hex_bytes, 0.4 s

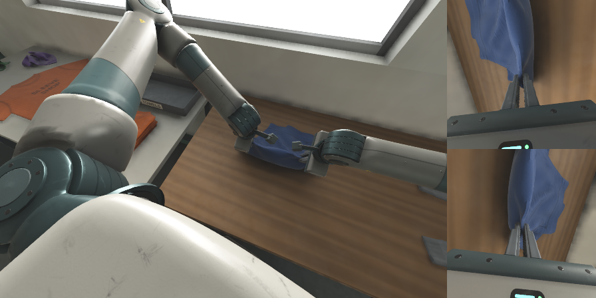R 308 541 345, 12 89 45, 33 -46 82, 8. L 109 542 425, 21 89 41, -33 46 -83, 10. Base. Head 32 54. Camera 1433, 0 81 59, 100 0 0

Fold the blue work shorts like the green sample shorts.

7F955B8977597F87F5F777F9A9A89D8AF805808F3A800800800800800
